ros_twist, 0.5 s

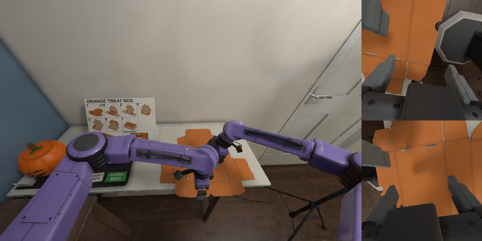R 479 -154 95, -6 41 -91, 100 4 -5, 94. L 365 -90 86, 5 0 -100, -100 1 -5, 94. Base. Camera 135 -4 643, 76 -3 -64, -4 -100 0

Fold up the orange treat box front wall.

right_twist: {linear: {x: 0.015, y: -0.022, z: 0.006}, angular: {x: 0.00, y: -0.04, z: -0.03}}
right_gripper: {position: 0.094}
left_twist: {linear: {x: 0.000, y: -0.001, z: 0.000}, angular: {x: 0.00, y: 0.00, z: 0.00}}
left_gripper: {position: 0.094}
cmd_vel: {linear: {x: 0.000, y: 0.000}, angular: {z: 0.000}}
